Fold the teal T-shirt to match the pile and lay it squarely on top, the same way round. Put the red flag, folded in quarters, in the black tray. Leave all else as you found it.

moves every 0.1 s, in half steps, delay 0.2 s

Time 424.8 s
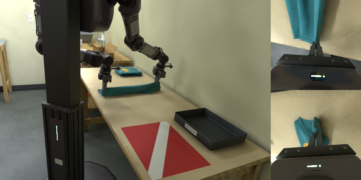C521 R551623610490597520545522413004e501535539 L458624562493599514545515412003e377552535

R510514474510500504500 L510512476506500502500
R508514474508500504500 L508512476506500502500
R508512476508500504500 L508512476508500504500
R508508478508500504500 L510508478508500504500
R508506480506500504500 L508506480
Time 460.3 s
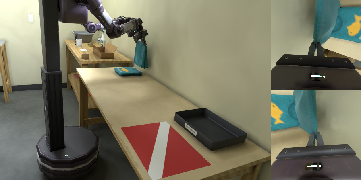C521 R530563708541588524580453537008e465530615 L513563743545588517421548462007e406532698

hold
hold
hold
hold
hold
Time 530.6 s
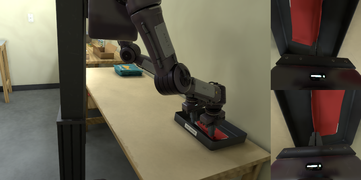C521 R605630456521597514589475539002e531543395 L592630486525597507412526460002e497548511

R496502500
hold
L496498502
hold
hold
hold
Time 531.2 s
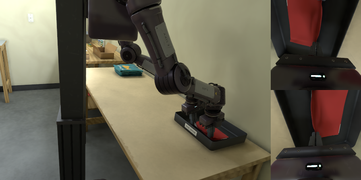C521 R604631456521597513589476539002e531543395 L591632486524597507412525460002e497547511

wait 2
R498498500502500494500 L498498502502500494500
R500500500506500488500 L498500502504500488500
R498500500508500484500 L498500500506500486500
R500500500508500482500 L498500500506500484500
R500502500506500482500 L498500502506500484500
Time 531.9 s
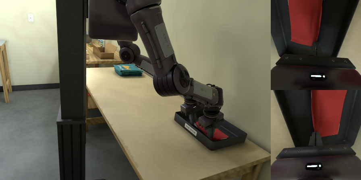C521 R605632456526595516587470538002e530544393 L591632486530595509413531461002e496548512

R500500502506500484516 L498500502506502486516
L498500502
L498500500500500498500
R498498500
L498498500
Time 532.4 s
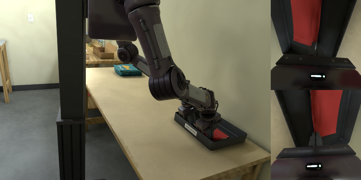C521 R605632456537590521583458537007e526545387 L591632486540591513417542464012e494549515

hold
R496498500
R494498498498500502500 L494498500
R492498498498500504500 L490498498498500504500
R490498498498500506500 L488498498498500506500
R488498496496500506500 L488498496498500506500
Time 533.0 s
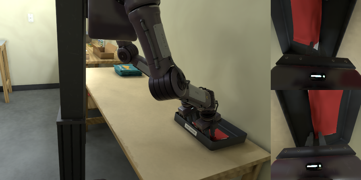C521 R604632456536591520583458537018e526545387 L591632486540591513417542463018e493549515

R486496496496500508500 L488498496496500508500
R484496496496500510500 L486496496496500510500
R486496496496500510500 L486494496496500510500
R488494496496500510500 L486494496496500510500
R490490496496500510500 L488492496496500510500
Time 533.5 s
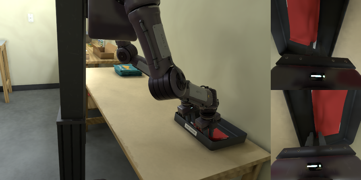C521 R601632455529594517586467538018e526545388 L588632485532594510414533462018e492549514

R492488498496500508500 L490488498496500508500
R492478498 L494476498496500506500
R494464500498500502500 L496466500
R494456500 L494456500
R494450500500500502540 L494452500500500502540
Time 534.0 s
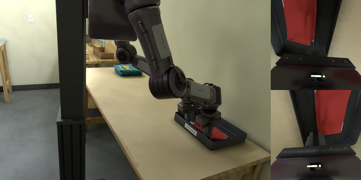C521 R599628454523596514588474539018e526545389 L586628484525597506411525461018e491550513

R494450498500500502540 L496450500500500502540
R496450500500500502540 L496450500500500500540
R494452500500500502540 L494452500500500500540
R494454500500500500527 L494452498
R494456498 L494454498
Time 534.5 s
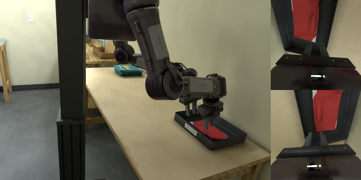C521 R598616453521597514589475539033e524546389 L585616483524597506411525461035e488550515

R494456498 L494458500
R494462498e492508526 L494464500
R496470498e492506524 L494470500
R496484500 L496482500
hold
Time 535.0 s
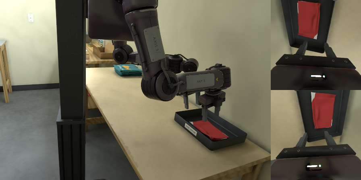C521 R597603453521597514589475539060e520548393 L584603483524597506411524461060e487550515

hold
hold
hold
hold
R492494492500500500540 L488496504500500500540
R488490482500500498540 L476494508500500498540
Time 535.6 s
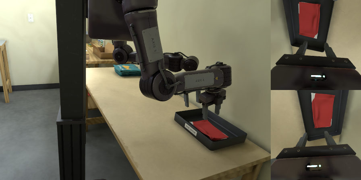C521 R597602453521597514589475539060e520548393 L584602483524597506411524461060e487550515

R482488474500500498540 L466490513502500498540
R477488464500500498540 L456488515502500498540
R473486455502500496539 L450484519500500496536
R471484449 L444484521500500496500
R467482447500500496500 L438482523502498496500
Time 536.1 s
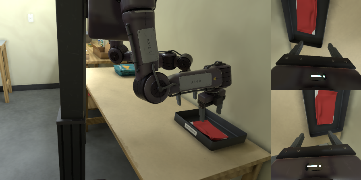C521 R593599445523596514588473539092e515549391 L576600486526596507412526461095e481551520

R467482445500500496500 L436482523502498496500
R467482443502500496500 L436482525502500496500
R467482443502500496500 L436484525502500496500
R469482445 L438484523502500496500
R471484447500500498500 L442484521502500498500
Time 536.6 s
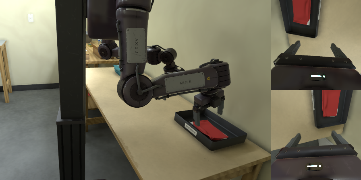C521 R585595430527595516587469539110e503550384 L558595492530595508413531461110e465549531

R473486453502500498500e477484450 L448486519502500498500
R477488462500498498500e485478438 L456488515502500498500
R483490470500500498500e489480450 L466490511
R486492478e491486466 L474492508500500498500
Re498494482 L486496506
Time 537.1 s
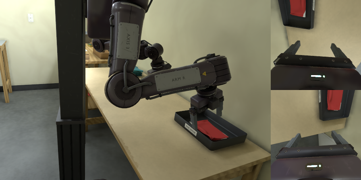C521 R577590416529594517586466539110e494546370 L544590497532594510414534462110e453541546

R496498498
L498500500
hold
hold
hold
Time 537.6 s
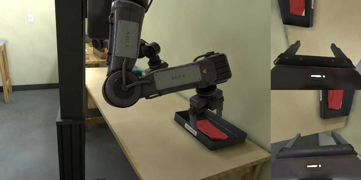C521 R577590415529594517586466538110e493545368 L542590498533594510414534461110e452540548

hold
hold
hold
hold
hold
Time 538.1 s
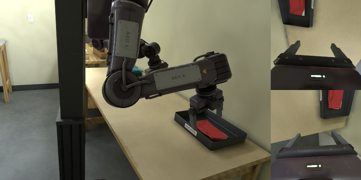C521 R576590415529594517586466538110e493545368 L542590498533594510414534461110e453540548

hold
hold
hold
hold
hold
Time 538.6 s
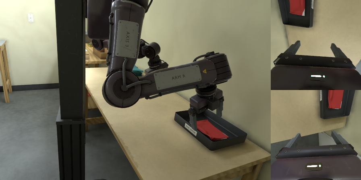C521 R577590415529594517586466538110e493545368 L542590498533594510414534461110e453540548

done
